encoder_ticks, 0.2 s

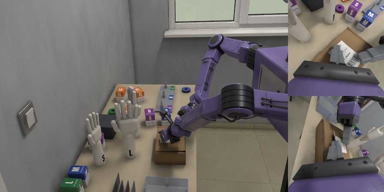R joints 91 75 45 126 -85 19 86, 453 -159 92, 62 70 -36, 62 -15 77, 0. L joints 108 0 42 88 -7 3 125, 532 -135 87, 30 -67 -68, -91 -41 0, 0. Torso joints 770. Base. Camera 668 965 896, -5 -88 -47, -99 9 -6
3088,2904,2562,3477,1082,2264,3026,0,3274,2045,2522,3045,1967,2081,3474,0,770,0,0,2048

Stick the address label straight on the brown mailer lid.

3088,2903,2562,3475,1080,2264,3031,0,3262,2043,2521,3035,1964,2081,3471,0,770,0,0,2048
